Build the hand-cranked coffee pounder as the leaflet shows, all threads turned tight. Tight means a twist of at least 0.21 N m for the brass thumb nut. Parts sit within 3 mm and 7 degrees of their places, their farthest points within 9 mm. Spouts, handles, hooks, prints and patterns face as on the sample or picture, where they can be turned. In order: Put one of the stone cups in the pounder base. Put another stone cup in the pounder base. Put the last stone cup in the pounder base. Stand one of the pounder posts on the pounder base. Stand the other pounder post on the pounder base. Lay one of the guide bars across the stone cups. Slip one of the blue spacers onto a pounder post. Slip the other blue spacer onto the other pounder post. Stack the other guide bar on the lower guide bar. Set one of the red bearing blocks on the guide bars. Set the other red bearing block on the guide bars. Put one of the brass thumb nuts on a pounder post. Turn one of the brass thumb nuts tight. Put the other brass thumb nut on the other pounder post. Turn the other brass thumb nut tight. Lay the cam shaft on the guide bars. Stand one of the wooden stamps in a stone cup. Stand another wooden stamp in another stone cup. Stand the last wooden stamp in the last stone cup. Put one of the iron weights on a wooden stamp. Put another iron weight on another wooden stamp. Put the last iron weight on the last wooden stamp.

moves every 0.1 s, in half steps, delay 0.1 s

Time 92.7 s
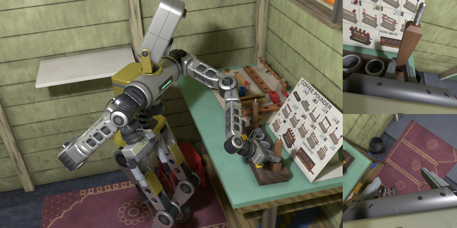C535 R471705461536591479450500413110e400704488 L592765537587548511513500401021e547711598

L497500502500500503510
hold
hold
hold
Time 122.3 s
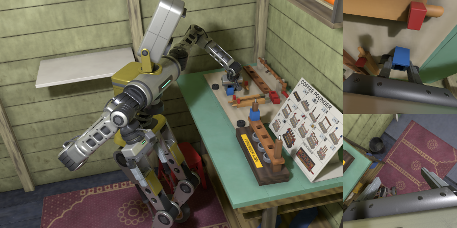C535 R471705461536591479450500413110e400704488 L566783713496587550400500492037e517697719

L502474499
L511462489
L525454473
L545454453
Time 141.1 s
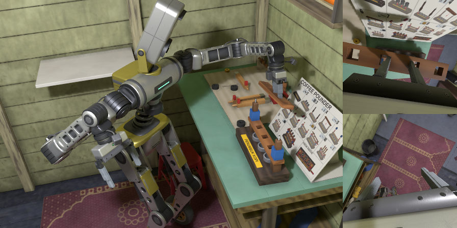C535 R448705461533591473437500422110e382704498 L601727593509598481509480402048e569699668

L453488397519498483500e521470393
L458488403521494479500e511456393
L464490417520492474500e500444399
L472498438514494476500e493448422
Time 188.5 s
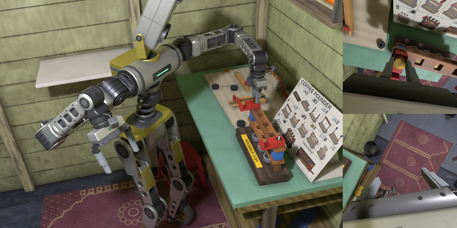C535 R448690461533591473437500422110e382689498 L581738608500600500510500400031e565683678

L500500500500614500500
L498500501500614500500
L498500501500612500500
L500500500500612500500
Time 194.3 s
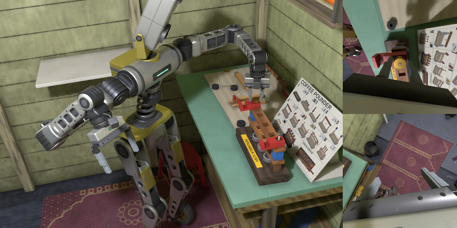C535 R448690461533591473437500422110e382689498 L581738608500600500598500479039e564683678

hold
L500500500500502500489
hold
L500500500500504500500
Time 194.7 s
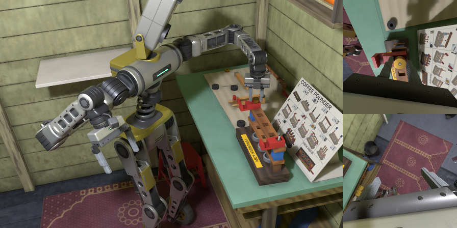C535 R448690461533591473437500422110e382689498 L581738608500600500598500480036e564683678

L500500500500538500500
L500500500500582500495e502496499
L500500500500606500500
L500500500500612500500
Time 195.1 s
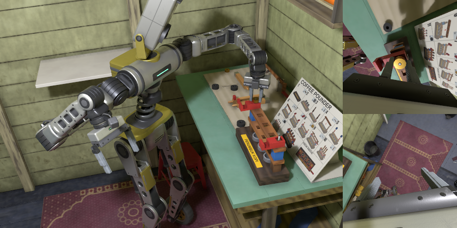C535 R448690461533591473437500422110e382689498 L581738608500600500587500451031e564683678

L500500500500614500500
L500500500502614499500
Re502500499 L500500500502612499500e502494499
L498500501500612500500
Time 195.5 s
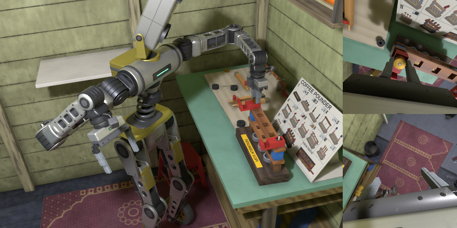C535 R448690461533591473437500422110e382689498 L581738608500600500520500402031e564684678

L498500501500612500500
L500500500500612500500
L500500500502612499500
L500500500502612499500
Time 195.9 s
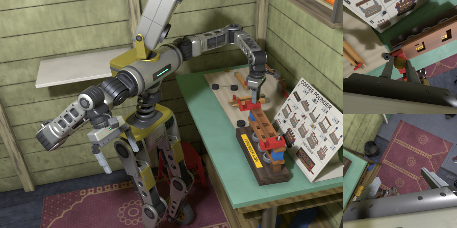C535 R448690461533591473437500422110e382689498 L581738608500600500439500421031e564683678

L501500502500614500500
L501500502500614500500e501496502
L500500500502612499500
L500500500502612499500
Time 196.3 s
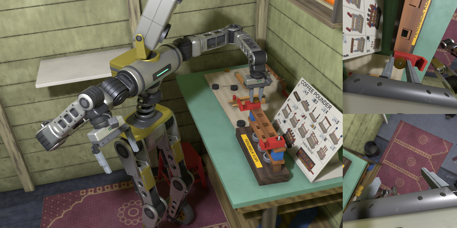C535 R448690461533591473437500422110e382689498 L581738608500600499401500484031e564683678

L500500500500612500500
L500500500500612500500
L500500500500612500500e501496502
L500500500500614500500
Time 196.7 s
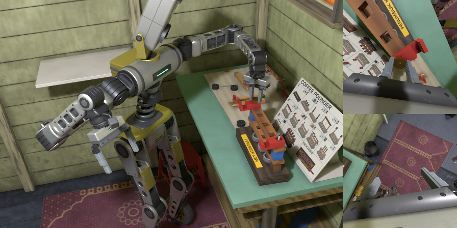C535 R448690461533591473437500422110e382689498 L581738608500600500423500563031e564684678

L500500500500614500500
L500500500500612500500
L500500500500612500500
Re502500499 L500500500500612500500e502494499
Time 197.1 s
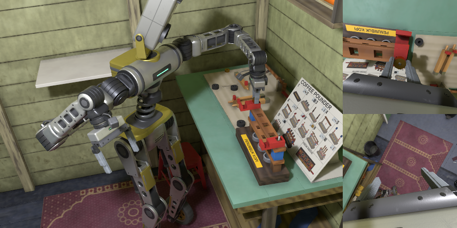C535 R448690461533591473437500422110e382689498 L581738608500600500508500600031e564683678

L500500500500612500500
L500500500500610500500
L500500500500574500500
L500500500500530500500
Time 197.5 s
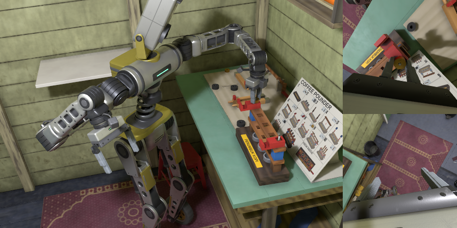C535 R448690461533591473437500422110e382690498 L581738608500600499580500560031e564683678

hold
hold
L500500500500500500510
L500500500500500500508
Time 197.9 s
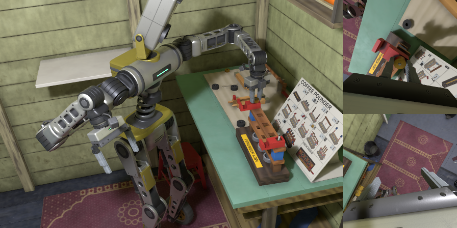C535 R448690461533591473437500422110e382690498 L581738608500600499587500549031e564683678

hold
hold
L500500500500496500500
L500500500500460500500
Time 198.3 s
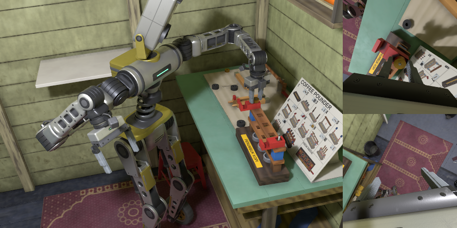C535 R448690461533591473437500422110e382690498 L581738608500600499587500549039e564683678

L500500500500416500500
L500500500500394500500
L500500500500388500500
L500500500500388500500e502496499
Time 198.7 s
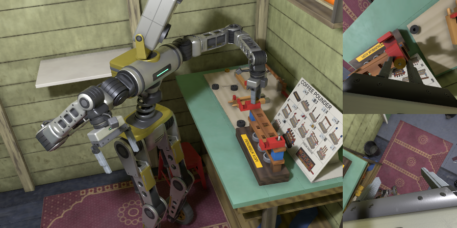C535 R448690461533591473437500422110e382690498 L581738608500600499551500586039e564684678

L500500500500388500500
L500500500500388500500
L500500500500388500500
L502500499500386500500
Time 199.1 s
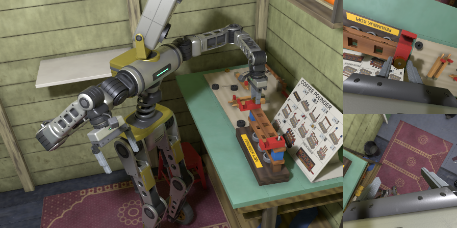C535 R448690461533591473437500422110e382689498 L581738608500600500469500595039e564683678

L500500500498386501500e501496502
L500500500498388501500
L500500500500388500500
L500500500500388500500
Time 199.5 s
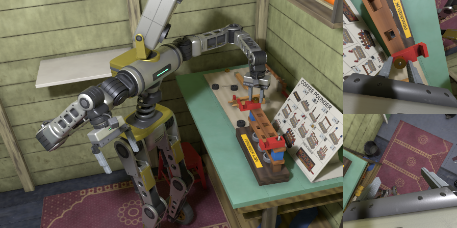C535 R448690461533591473437500422110e382689498 L581738608500600500412500548039e564683678

L500500500500388500500
Re502500499 L500500500500388500500e500494500
L500500500500388500500
L500500500500386500500
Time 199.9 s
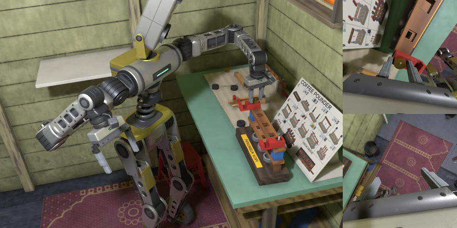C535 R448690461533591473437500422110e382690498 L581738608500600500410500455039e564683678

L500500500500386500500
L500500500500388500500
L500500500500388500500
L500500500500388500500e502496499
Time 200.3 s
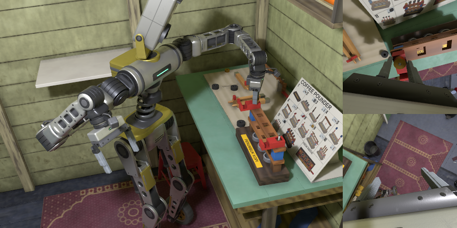C535 R448690461533591473437500422110e382690498 L581738608500600500475500403039e564683678

L500500500500388500500
L500500500500388500500
L500500500501388502500
L500500500500388500500
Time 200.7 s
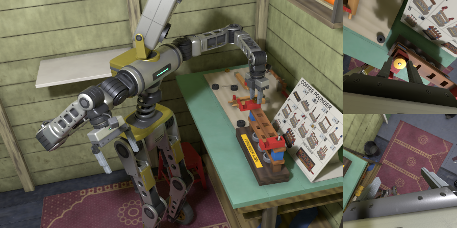C535 R448690461533591473437500422110e382689498 L581738608500600500557500418039e564683678

L500500500500390500500e501496502
L500500500500426500500
L500500500500470500500
hold
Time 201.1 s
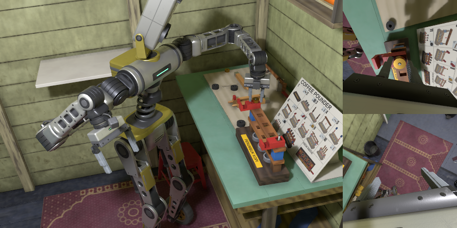C535 R448690461533591473437500422110e382690498 L581738608500600500597500478039e565683678

hold
L500500500500502500488
hold
L500500500500500500500
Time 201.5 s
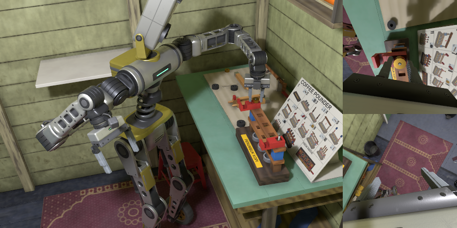C535 R448690461533591473437500422110e382690498 L581738608500600500598500480031e565683678

hold
L500500500500502500496
L500500500500538500500
L500500500500584500500
L500500500500608500500
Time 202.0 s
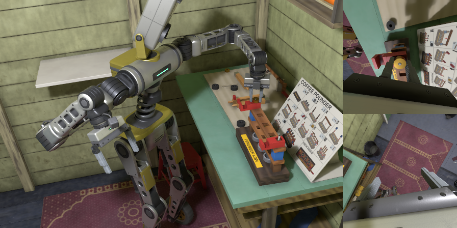C535 R448690461533591473437500422110e382690498 L581738608500600500595500469031e564683678

L500500500500612500500
L500500500500612500500
Re502500499 L500500500500612500500e500494500
L500500500500612500500
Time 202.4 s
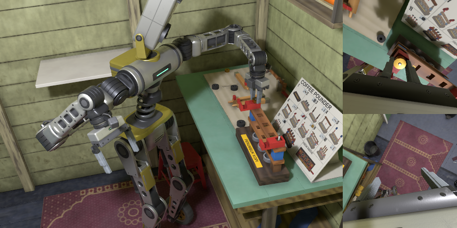C535 R448690461533591473437500422110e382690498 L581738608500600500541500409031e564684678

L500500500500612500500
L500500500500612500500
L500500500500614500500
L500500500500614500500
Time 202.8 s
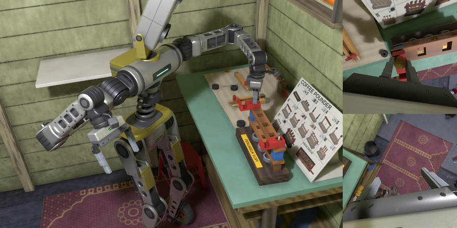C535 R448690461533591473437500422110e382690498 L581739608500600500458500409031e564683678

L500500500502612499500
Re502500499 L500500500502612499500e500494500
Re498494501 L500500500500612500500
L500500500500612500500
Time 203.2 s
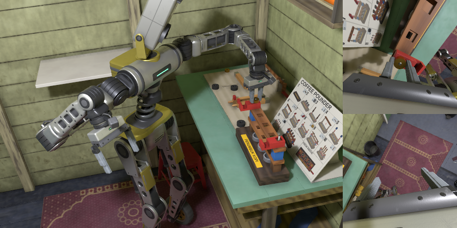C535 R448690461533591473437500422110e382690498 L581739608500600500404500472031e564683678

L500500500500612500500
L500500500500614500500
L500500500500614500500
L500500500500612500500
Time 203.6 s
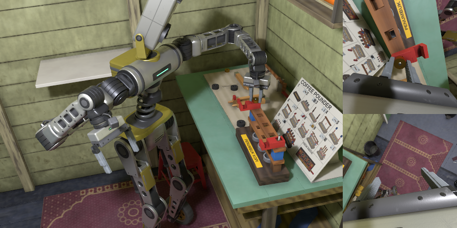C535 R448690461533591473437500422110e382689498 L581739608500600500411500545031e564683678

L500500500500612500500
L500500500500612500500e503496500
L500500500500612500500
L500500500500612500500
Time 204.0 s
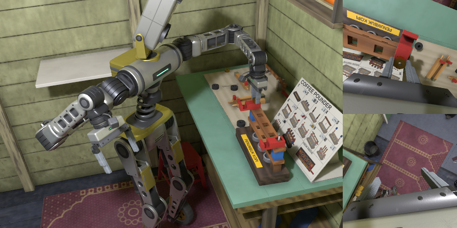C535 R448690461533591473437500422110e382689498 L581739608500600500486500599031e564683678

L500500500500614500500
L500500500500614500500
L500500500500610500500
Re502500499 L500500500500574500500e500494500
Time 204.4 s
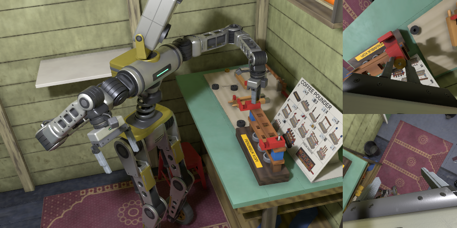C535 R448690461533591473437500422110e382689498 L581739608500600500566501575031e564684678

L500500500500528500500
hold
hold
L500500500500500500510
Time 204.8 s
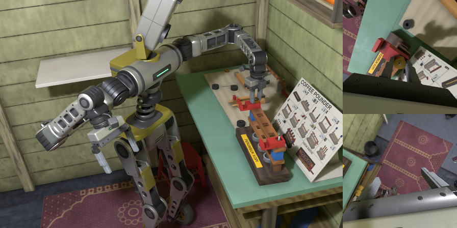C535 R448690461533591473437500422110e382689498 L581739608500600500587501550031e564683678

L500500500500500500508
hold
hold
L500500500500482500500
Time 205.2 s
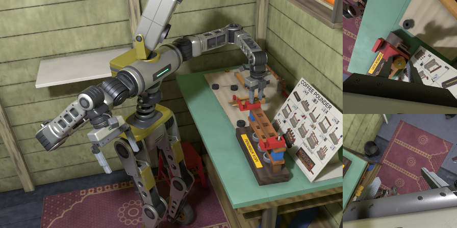C535 R448690461533591473437500422110e382689498 L581739608500600500587500550039e564683678

L500500500500438500500
L500500500500404500500
L500500500500390500500
L500500500500388500500
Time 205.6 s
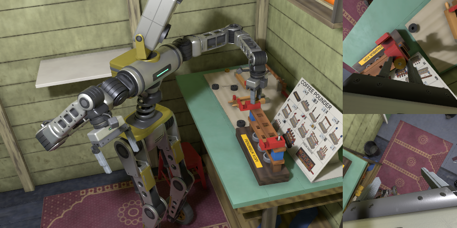C535 R448690461533591473437500422110e382689498 L581739608500600500560501580039e564683678

L500500500500388500500
L501500502500388500500e501496502
L501500502500388500500
L500500500500388500500
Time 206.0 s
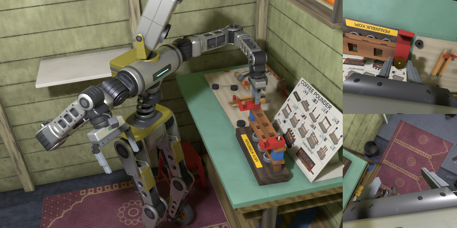C535 R448690461533591473437500422110e382689498 L581739608500600500479500598039e564683678

L500502500500388500500
L500500500500388500500
L500500500500388500500e502496499
L500500500500388500500
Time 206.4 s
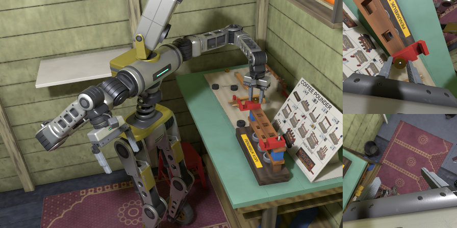C535 R448690461533591473437500422110e382689498 L581739608500600500412500548039e564684678

L500500500500388500500
L500500500500388500500
L500500500500388500500
Re502500499 L500500500500388500500e500494500
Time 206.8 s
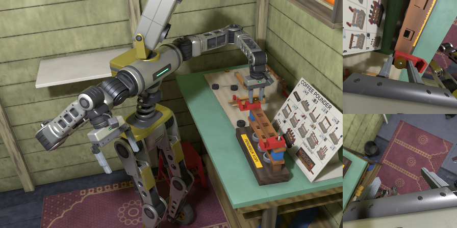C535 R448690461533591473437500422110e382689498 L581739608500600500406500465039e564684678

L500500500500386500500
L500500500500386500500
L500500500500388500500
L500500500500388500500
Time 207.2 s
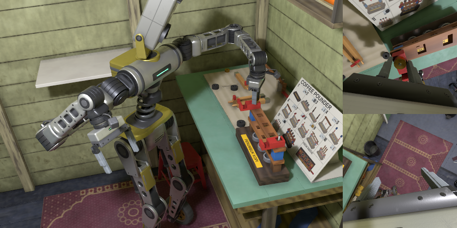C535 R448690461533591473437500422110e382689498 L581739608500600500455500411039e564683678

L500500500500388500500
Re502500499 L500500500500388500500e500494500
L500500500500388500500
L500500500500388500500
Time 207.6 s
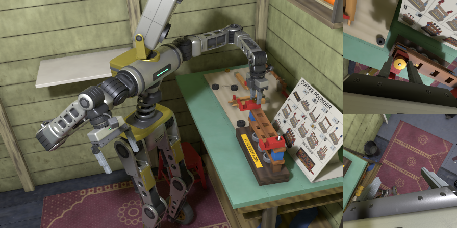C535 R448690461533591473437500422110e382689498 L581739608500600500548500412039e564683678

L500500500500388500500
L500500500500406500500
L500500500500450500500
hold
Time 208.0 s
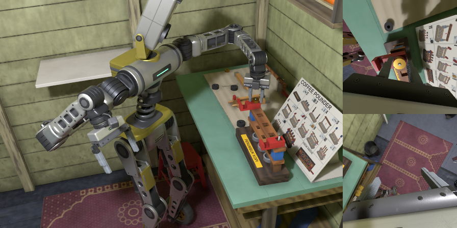C535 R448690461533591473437500422110e382690498 L581739608500600500596500473039e564683678

L500500500500498500500
hold
hold
L500500500500500500488
